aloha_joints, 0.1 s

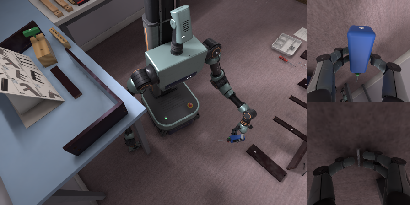R joints -21 26 62 36 -44 -118, 184 -454 4, 0 0 -100, -18 98 0, 17, tips 0 -18 129, 12 17 131, -12 17 131. L joints 11 17 76 41 -71 149, 547 280 218, 31 -36 -88, 85 -30 43, 35, tips 0 27 145, 12 -25 146, -12 -25 146. Torso joints 211. Base. Camera 636 -402 1513, -46 18 -87, 46 89 -6
[0.199, 0.300, 1.322, 0.712, -1.242, 2.593, 0.28, 0.000, 0.027, 0.145, 0.012, -0.025, 0.146, -0.012, -0.025, 0.146, -0.372, 0.454, 1.084, 0.625, -0.776, -2.052, 0.14, 0.000, -0.018, 0.129, 0.012, 0.017, 0.131, -0.012, 0.017, 0.131, 0.211, 0.000, 0.000, 0.000]

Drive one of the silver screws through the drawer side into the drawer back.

[0.198, 0.302, 1.325, 0.713, -1.244, 2.595, 0.16, 0.000, -0.012, 0.125, 0.012, 0.007, 0.132, -0.012, 0.007, 0.132, -0.369, 0.453, 1.079, 0.625, -0.774, -2.054, 0.14, 0.000, -0.017, 0.129, 0.012, 0.017, 0.131, -0.012, 0.017, 0.131, 0.211, 0.000, 0.000, 0.000]
